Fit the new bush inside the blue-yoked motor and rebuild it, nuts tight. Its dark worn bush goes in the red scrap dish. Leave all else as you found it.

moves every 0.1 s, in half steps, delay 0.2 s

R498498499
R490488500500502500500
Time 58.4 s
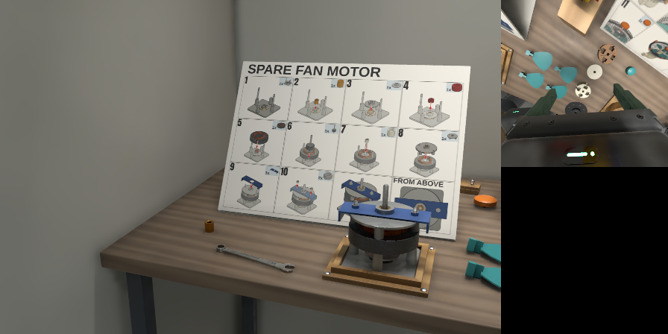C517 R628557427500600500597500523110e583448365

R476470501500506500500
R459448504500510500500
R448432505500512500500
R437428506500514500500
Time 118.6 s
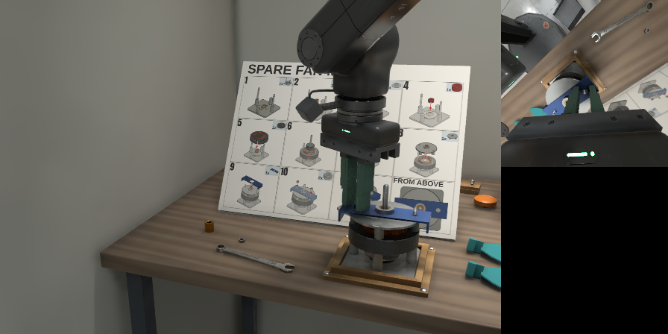C517 R536573431500600500453500588018e561448371

R500500500499610502500
R502498501500610500500
R503498500500610500500
R502500497500612500500
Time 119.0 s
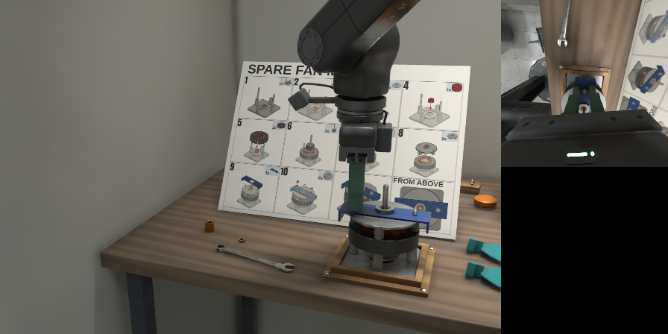C517 R536573431500600500524500597018e562448371

R501500498500612500500
R501500498500610500500
R501498498500610500500
R501498498500610500500
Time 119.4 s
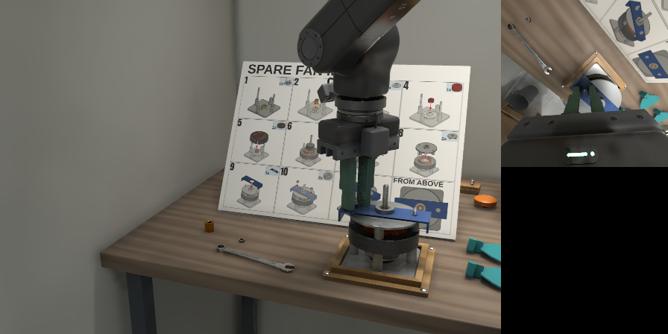C517 R536573431500600500593500538018e562448371

R502500501500610500500
R503500500500610500500
R501498498500610500500
R501498498502610501500
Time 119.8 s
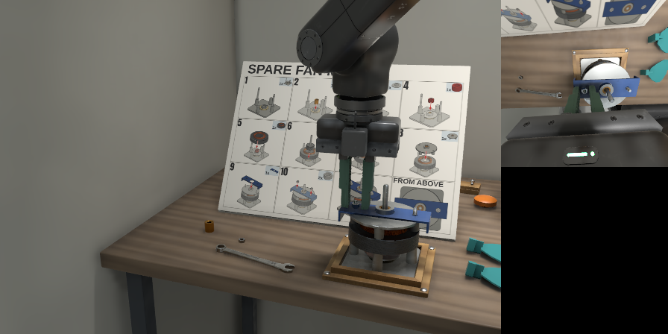C517 R536573431500600500594500467018e561448371

R501500498502608501500
R501500498499600502500
R501500498499584502500
R503498500500550500500
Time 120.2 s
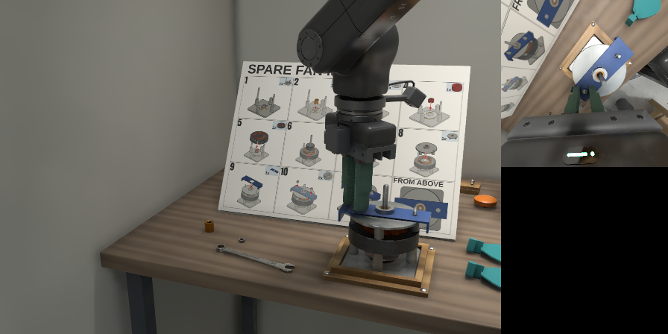C517 R536573431500600500529500404018e561448371

R503498500500518500500
hold
R501500498500500500482
hold
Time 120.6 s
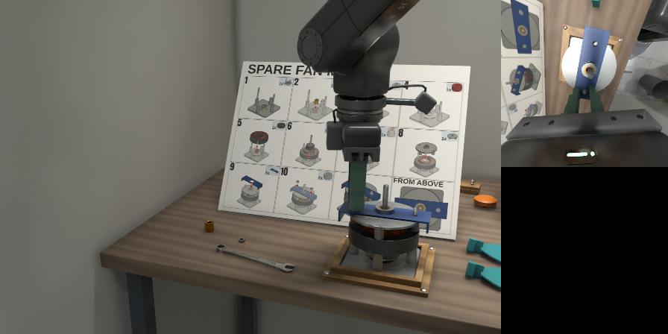C517 R536572431500600500489500401018e562448371

hold
hold
hold
hold
hold
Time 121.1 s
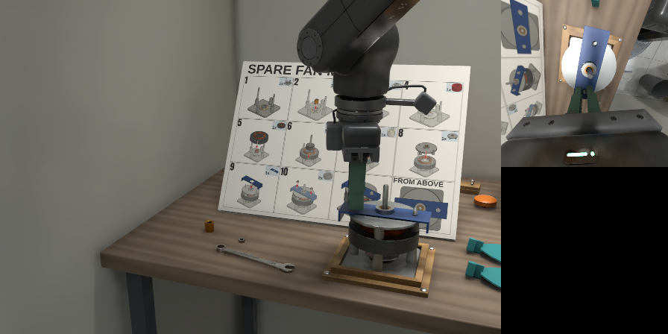C517 R536573431500600500489500401009e561448371

hold
R501498498500464500500
R501498498500426500500
R501498498500404500500
R503498500502394501500
R503498500502392501500
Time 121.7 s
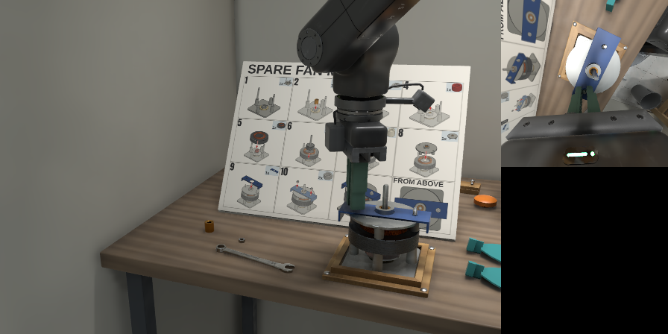C517 R536573431500600500516500401009e561448371

R501498498500390500500
R501498498500390500500
R501498498500390500500
R501498498500390500500
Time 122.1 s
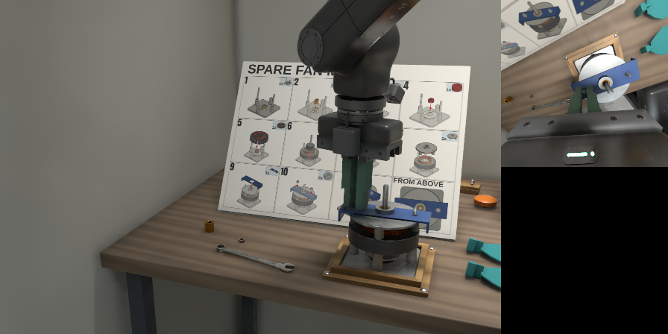C517 R536573431500600500583500444009e562448371

R501498498500390500500
R501498498500390500500
R501498498502390501500
R501498498502390501500
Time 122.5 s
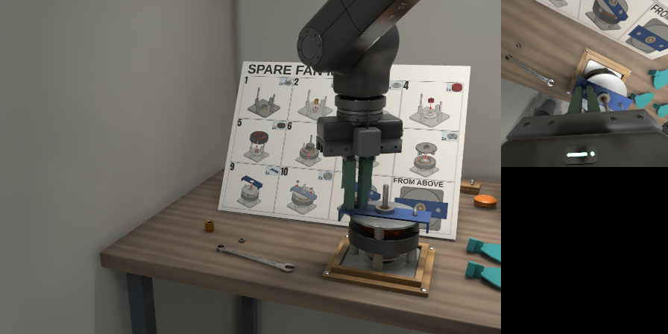C517 R536573431500600500597500523009e562448371

R501500498500390500500
R501500498500388500500
R501498498500388500500
R501498498500390500500
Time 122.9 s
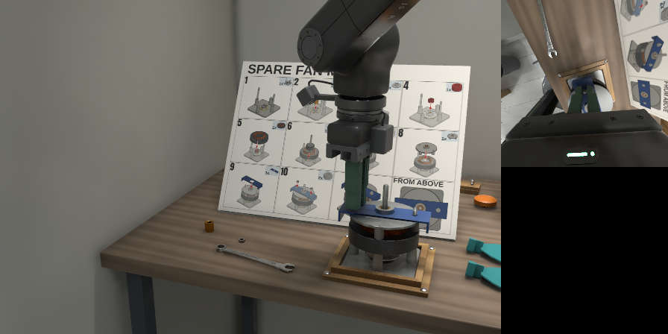C517 R536572431500600500548500588009e562448371

R501498498500390500500
R501498498502390501500
R501500498502390501500
R501500498500390500500
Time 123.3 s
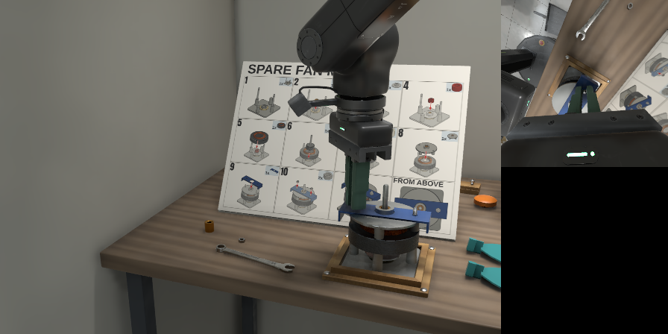C517 R536572431500600500467500594009e562448371

R501498498500390500500
R501498498500390500500
R501498498500392500500
R501498498500400500500
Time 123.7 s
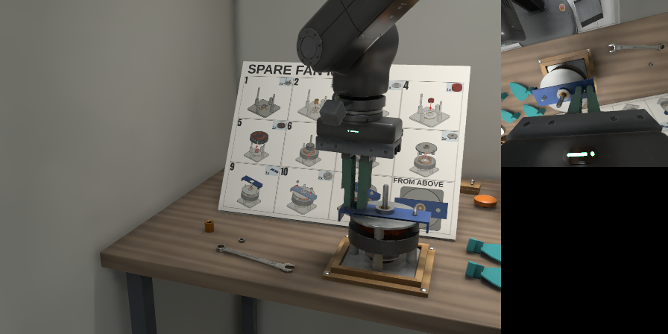C517 R536572431500600500408500539009e562448371

R501500498500414500510
R501500498500450500509
R501500498500484500500
hold
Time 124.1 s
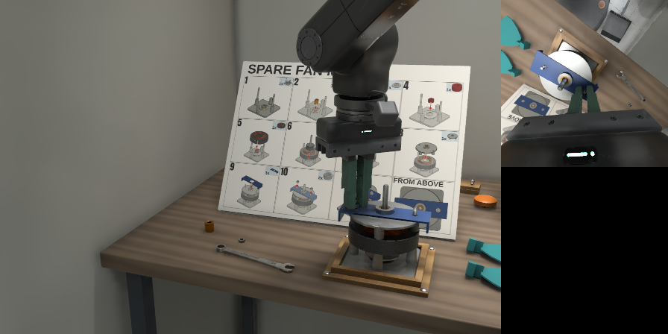C517 R536572431500600500406500467009e561448371

R503498500500506500500
R503498500500536500500
R503498500502570501500
R501500498502594501500
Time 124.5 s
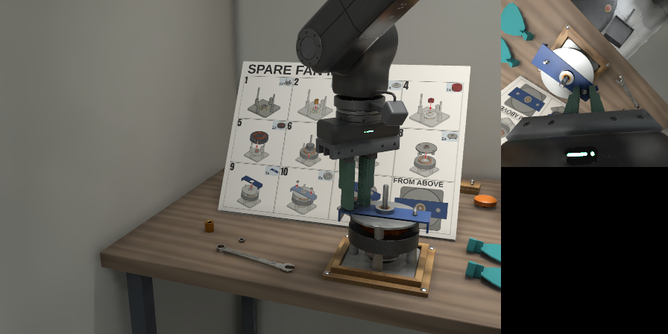C517 R536573431501600500408500460018e561448371

R501500498500604500500
R500498500500608500500
R500498500500610500500
R501500498500610500500
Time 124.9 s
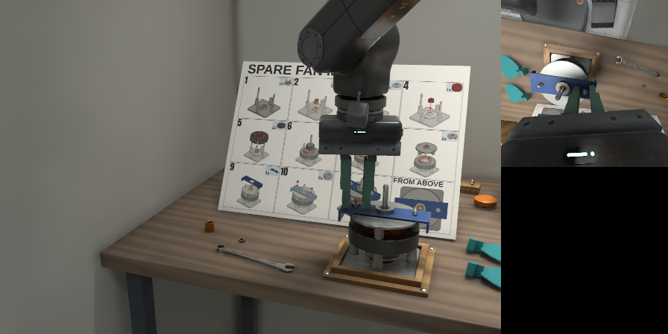C517 R536572431500600500403500524018e562448371

R503500500500610500500
R503498500500610500500
R501498498499612502500
R501500498500612500500
